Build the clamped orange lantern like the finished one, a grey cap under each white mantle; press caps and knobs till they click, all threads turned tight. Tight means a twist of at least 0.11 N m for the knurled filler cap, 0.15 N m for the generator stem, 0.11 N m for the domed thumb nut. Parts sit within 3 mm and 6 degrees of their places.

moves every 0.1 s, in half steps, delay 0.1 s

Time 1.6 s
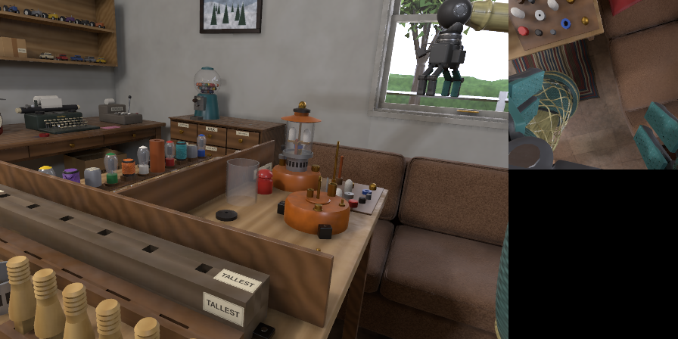C516 R639509507500600500586500551112e756464481

hold
B500500505
B500500519
R496500499 B500500537
B500500552
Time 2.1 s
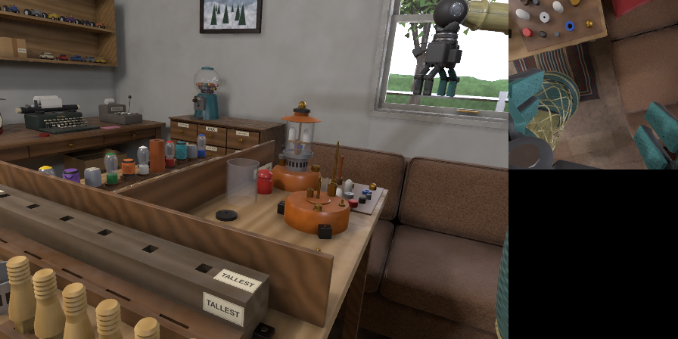C516 R634509506500600500584500554112e753464483

R494500499 B500500560
B500500563
B500500559
B500500549
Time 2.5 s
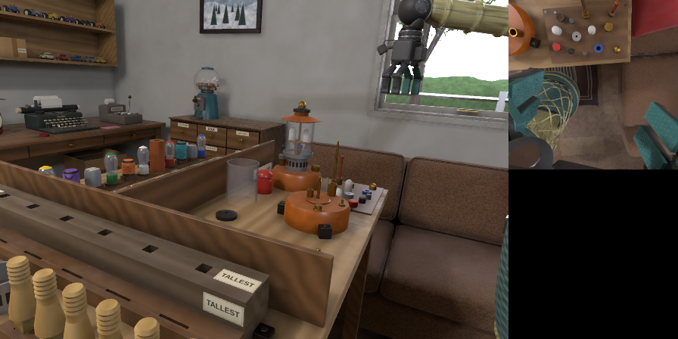C516 R605509501500600500573500568112e728463499

B500500534
B500500516
R506498501
hold
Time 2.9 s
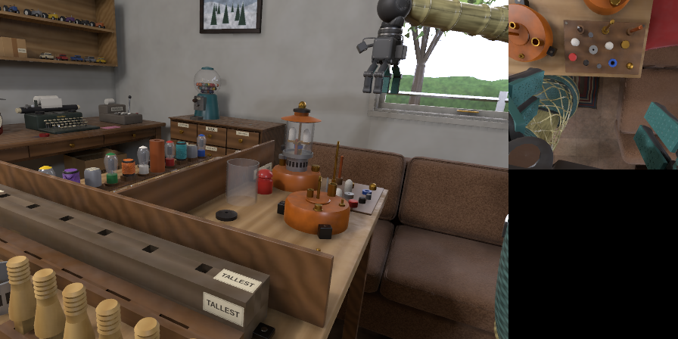C516 R592509497500600500568500574112e711463507

hold
hold
R498500499
hold
hold
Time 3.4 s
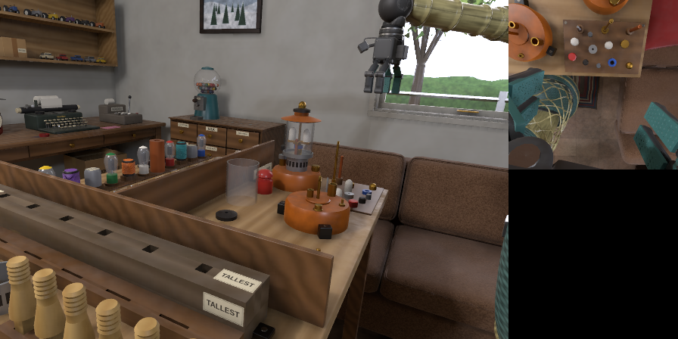C516 R593509497500600500568500574112e712463507

hold
R495502497
R487506497e487488497
R475512498498498499500e478478493
R466516496498496499500e467470491
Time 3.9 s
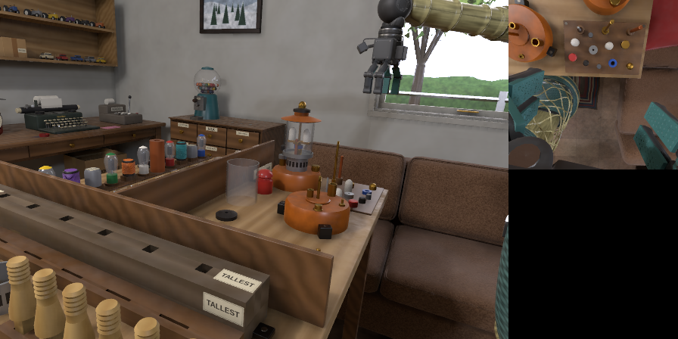C516 R592510497500600500568500574112e711462506

R460520495498496499500e460466489
R454524496496496499500e454460486
R448528498e449456483
R447532500498498500500e444452478
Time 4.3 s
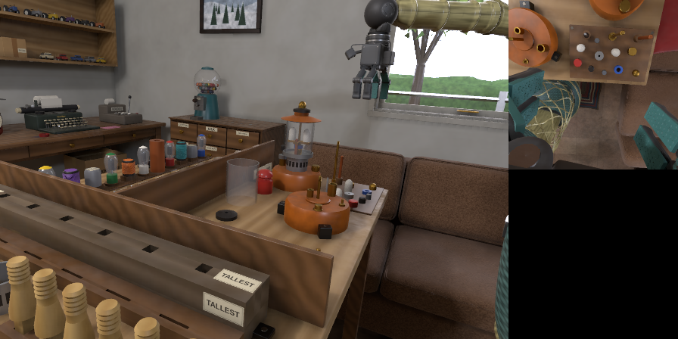C516 R583514496502600497565501576112e702455504

R447534502e441452475
R448534506e438454471
R450532508e440456471
R453530511e442460471
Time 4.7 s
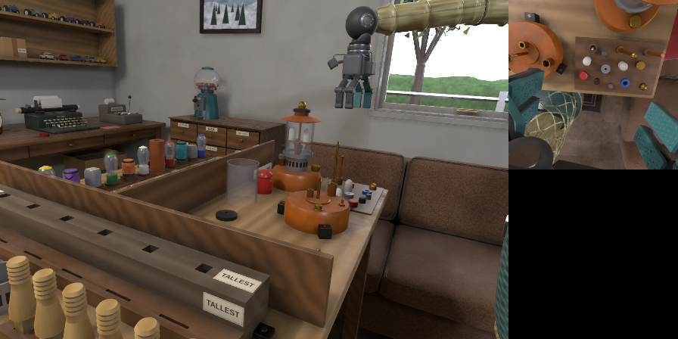C516 R572522497502600496565502576112e689445499

R458528514502500501500e446462470
R464524515505500503500e452468470
R471520515505500503500e461472474
R478514511504502501500e468478479
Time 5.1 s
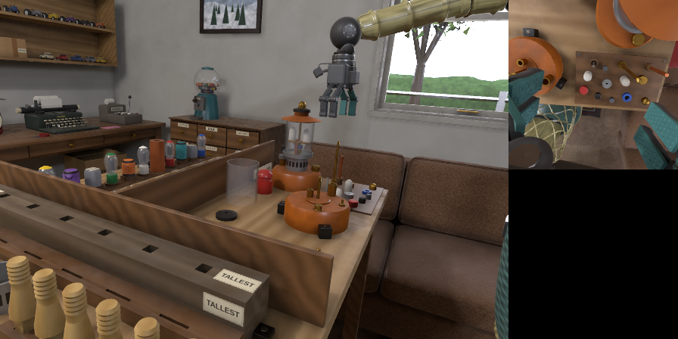C516 R563528500502600497565501576112e677437492

R484510510e476484483
R489508507502500501500e485490489
hold
hold
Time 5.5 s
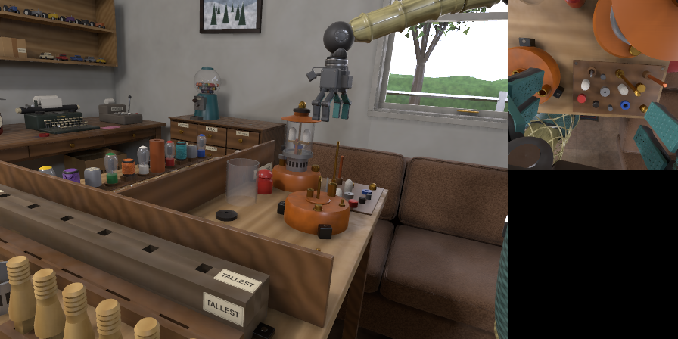C516 R559531502501600499565500576112e671433489

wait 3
R500498498
hold
R498500499
hold
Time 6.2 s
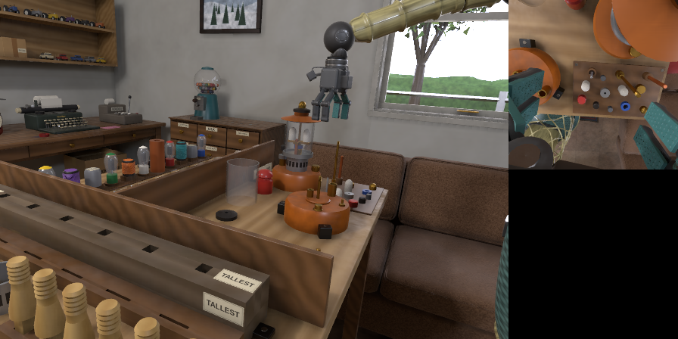C516 R559531502501600499565500576112e671433489

hold
R500530500500500500477
R500562500500500500460
R498592500500500500460e474522520
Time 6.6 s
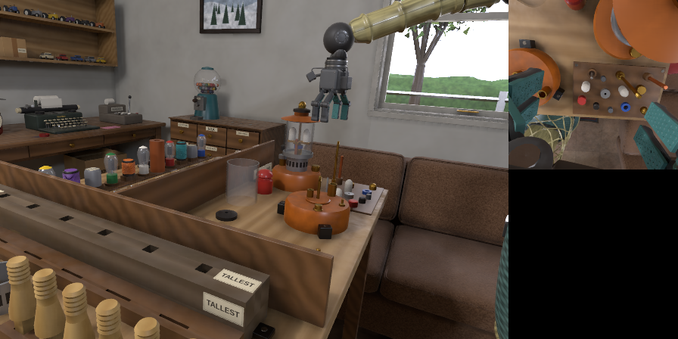C516 R559533502501600499565500576111e670434489

R498608500500500500460e467528526
R500616498500500500472e461532528
R500606500502500500465e460530524
R500580498
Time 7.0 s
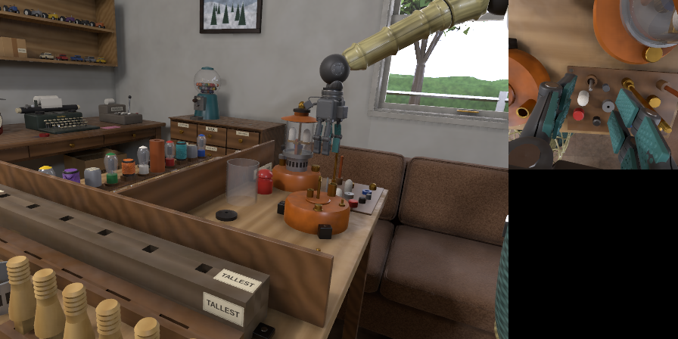C516 R559555502501600499565500576044e663439494

R500552500
R501524498
R501508498
hold
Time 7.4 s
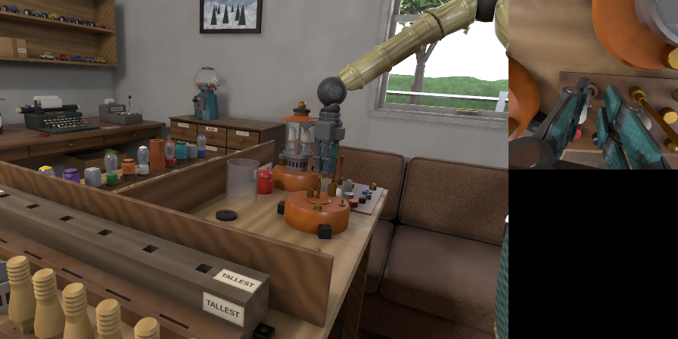C516 R559568502501600500565499576021e658443496

hold
R500520500
R500538498498500500500
R500540498e487518513
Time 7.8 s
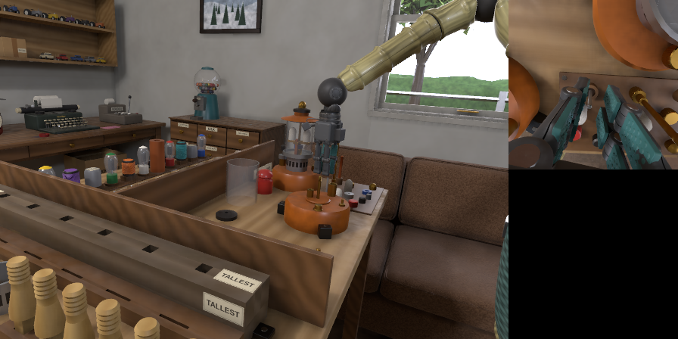C516 R559570502501600500565499576021e657443497

R500528500e492512510
R502514500e495506505
Re498500500
hold
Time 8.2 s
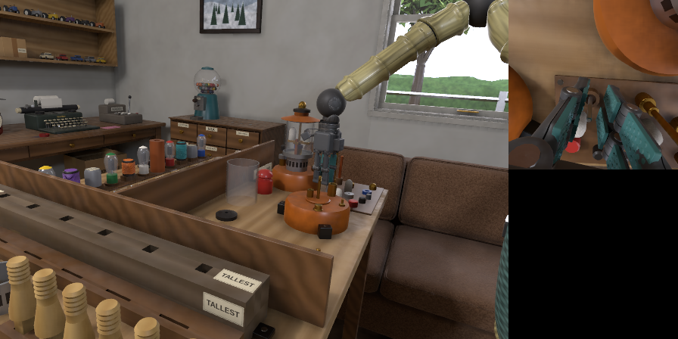C516 R559576502501600499565500576021e654446499

R500498500500500500479
hold
hold
hold
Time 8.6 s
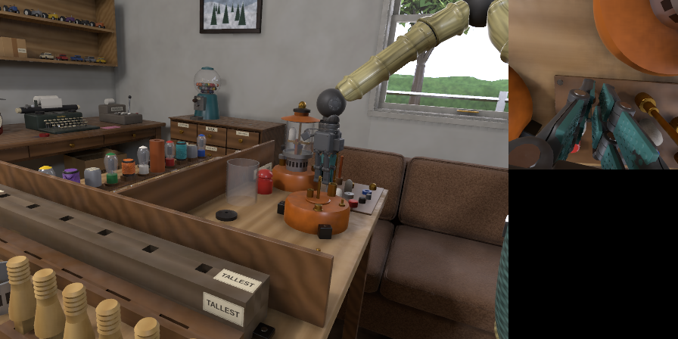C516 R559576502501600499565500576005e654446499

hold
hold
R500474498
R500448498e524482490
R499428494e532478486
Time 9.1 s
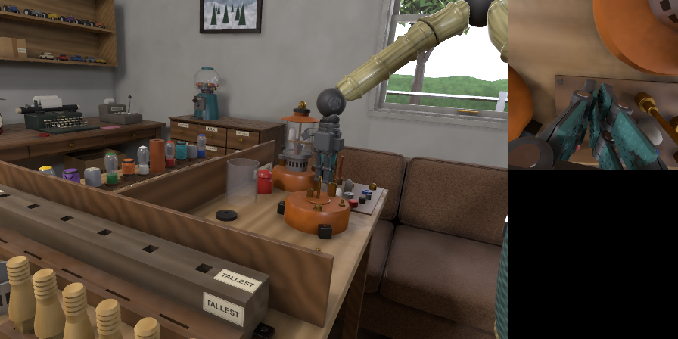C516 R559575502501600499565500576005e655445498

R498424484e528474479
R494426456e517466469
R489434427e505460462
R485446403e491458455
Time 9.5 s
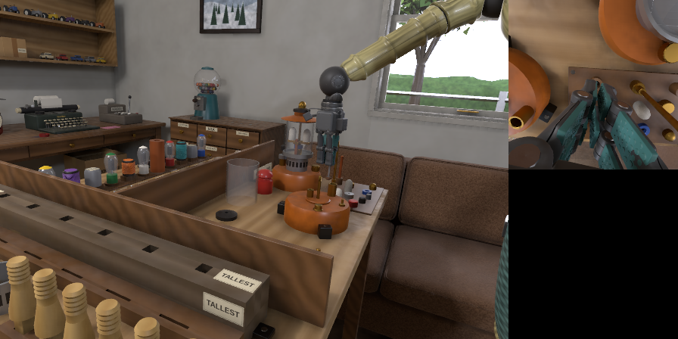C516 R558559498501600499565500576005e661439494

R486458395e485460454
R488476404500500500500e481468461
R490494424e479480472
R493512452e478492487
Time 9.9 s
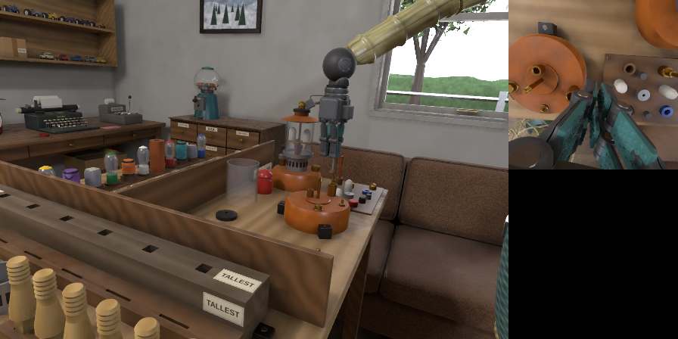C516 R556550477501600500565499576005e658430484

R496522476e482502500
R498518492e491504504
hold
hold
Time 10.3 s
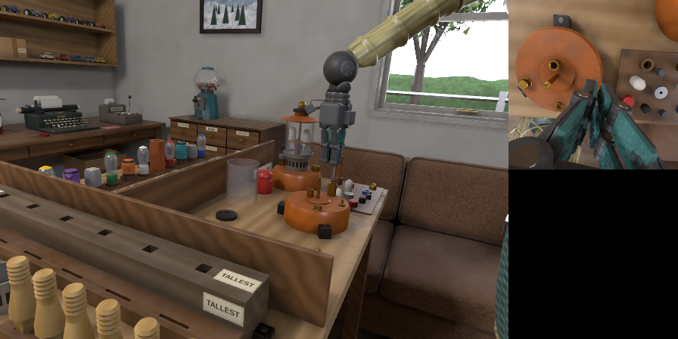C516 R555553470501600500565500576005e655429482

hold
R500504500
R500508500
R500512498
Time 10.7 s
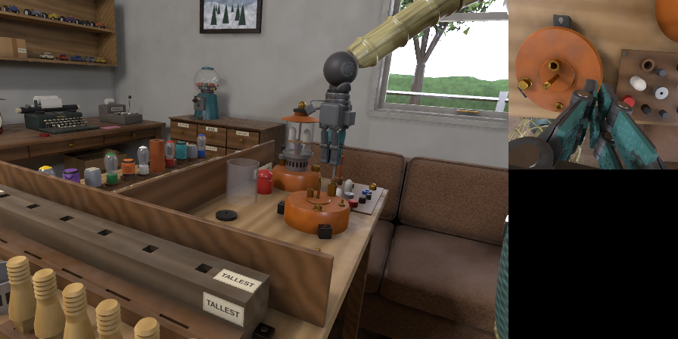C516 R555553470501600499565500576005e654429482

R500514498
R502520500
R502524500
R500526500
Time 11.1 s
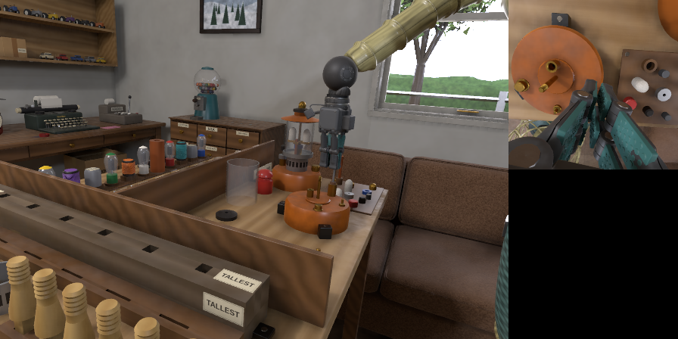C516 R555556470501600500565500576005e653430482

R498526500
R500522500
R500518500e491508506
R500510498e495506505
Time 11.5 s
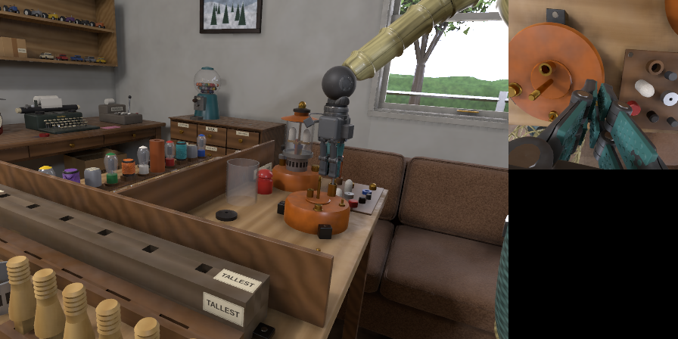C516 R555562470501600499565500576005e649431483

hold
hold
R500500500500500500512
hold
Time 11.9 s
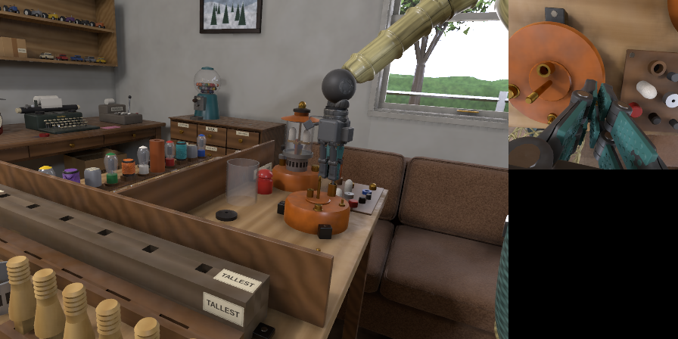C516 R555563470501600499565500576005e649432483

hold
hold
hold
hold
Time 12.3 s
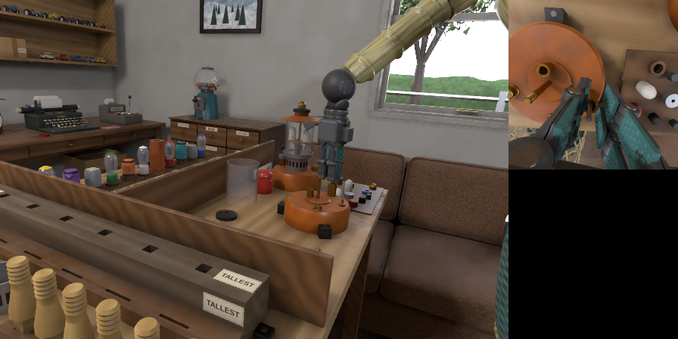C516 R555563470501600499565500576018e649432483

hold
hold
hold
R500472498500498500500
R500446500500492500500
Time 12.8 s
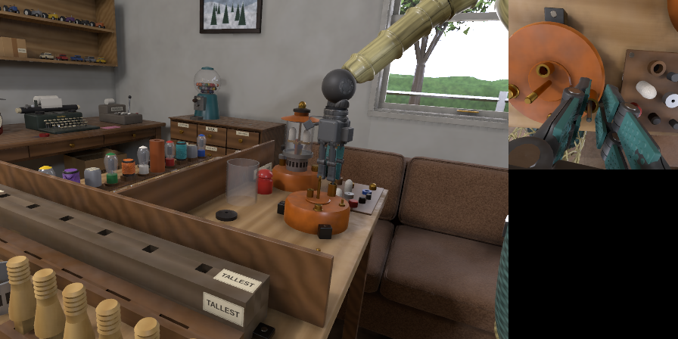C516 R555563470501600499565500576018e649432483

R498438500500480500500e536498506
R497448507500468500500e533510519
R497466523500460498500e530522532
R503480540500452498500
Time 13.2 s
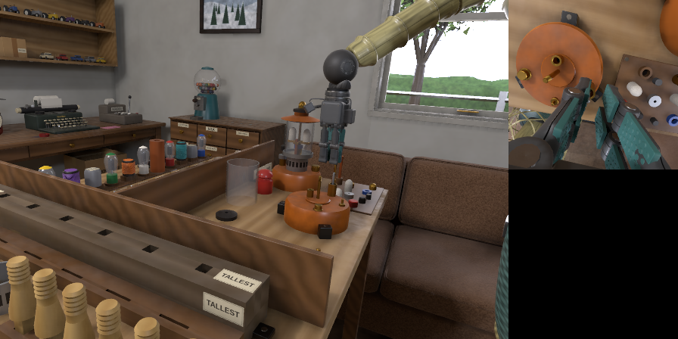C516 R555551471501600500550500586018e656431484

R525496554500434500500
R547506561500416500500e574560569
R559514560498406500500e582572571
R560520556498402500500e582572561
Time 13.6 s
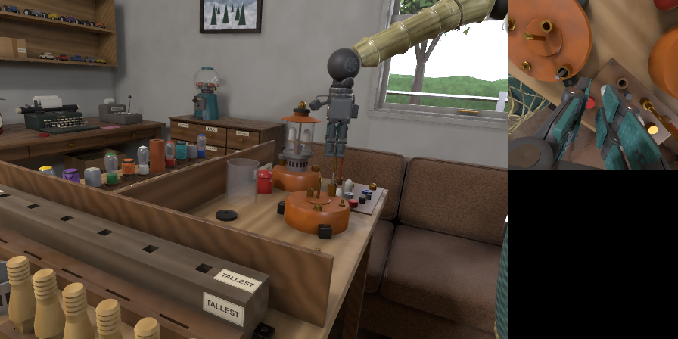C516 R561550483501600500499500600018e667441496

R557522550500402500500e576570552
R555520549502400500500e572568545
R555522549500400500500e569568539
R551524550500400500518e565568534
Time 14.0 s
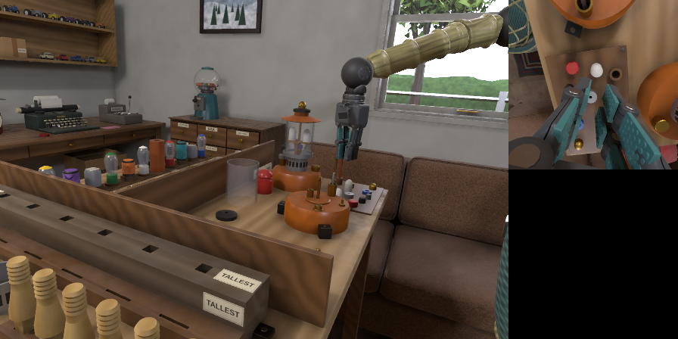C516 R574555494500600500432501573018e684456508

R547524551500402500500e560566527
R544528549500406500500e555562522
R539528552500408500500e550560519
R536528555502408500500e541554515
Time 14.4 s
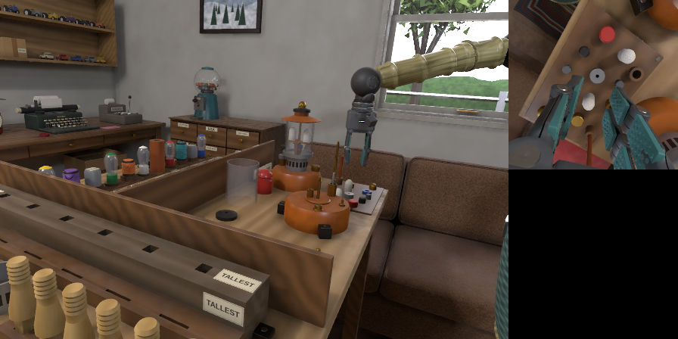C516 R584560505500600499401500510036e698471515

R529534561502408500500e534554515
R521538565500410500500
R512548567500412500500
R501560567500414500500
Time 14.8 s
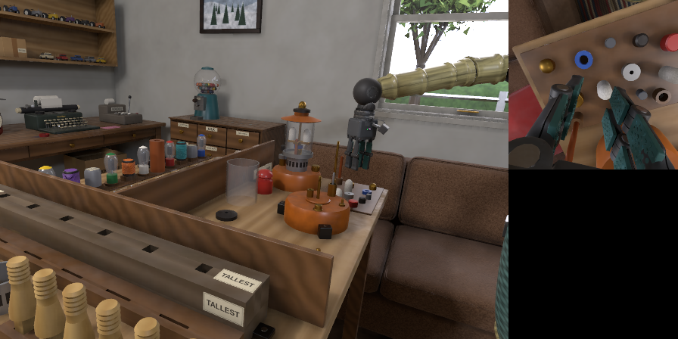C516 R590568519500600499416500445036e706483518

R494558555502428500500e489534515
R495544530502454500500
R498524509500478502500
hold
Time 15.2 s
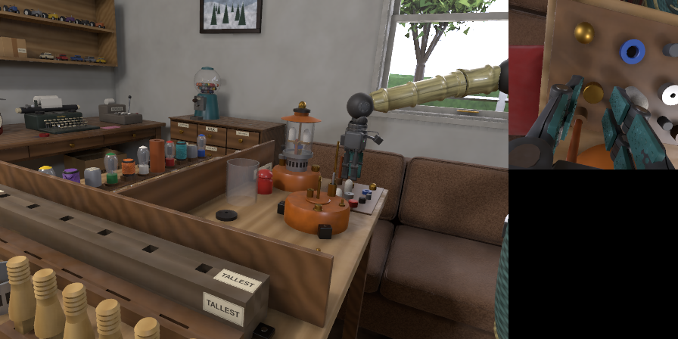C516 R589580529500600499448500415036e705490521

hold
R498500499502500500500
hold
hold
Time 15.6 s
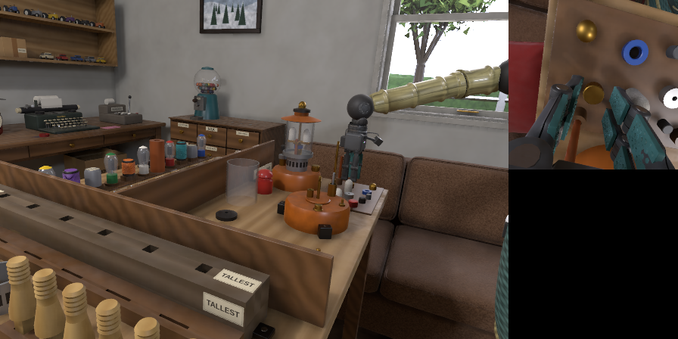C516 R589580529500600500449500414036e705490521

R501516498
R501534498
R500534498
R500522498500500502500
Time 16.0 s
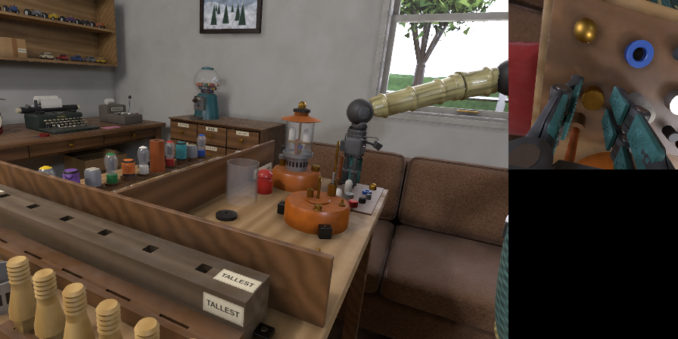C516 R589585529500600500449500414036e704491521

R500508498
hold
hold
R500500500500500500464
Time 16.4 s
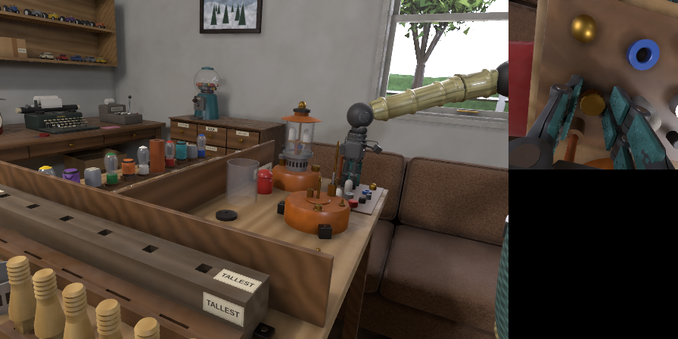C516 R589587529499600500449500414036e704492522

hold
hold
hold
hold
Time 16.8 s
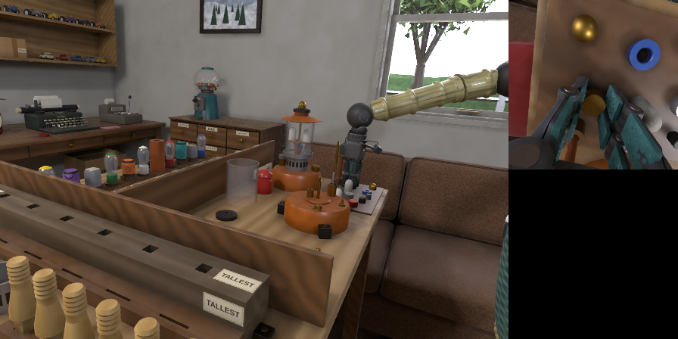C516 R589587529499600500449500414024e704492522

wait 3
R500470498500498500500
R499440496500494500500e513486493
R502426481500490500500e516482490
R505430460500486500500e518484490
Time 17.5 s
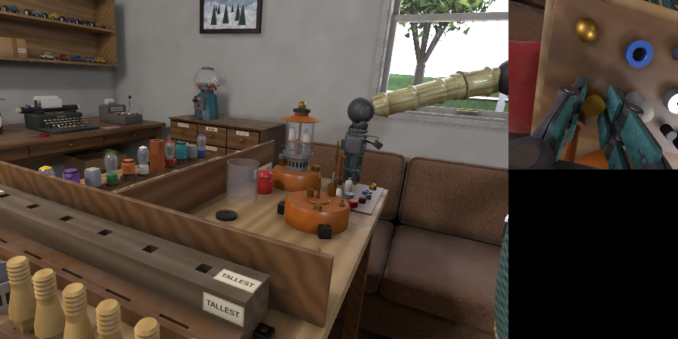C516 R589581529499600500451500413024e705490521

R504438429500478498500
R502444403500474498500
R491452385500470498500
R482460379500466500500e474468494
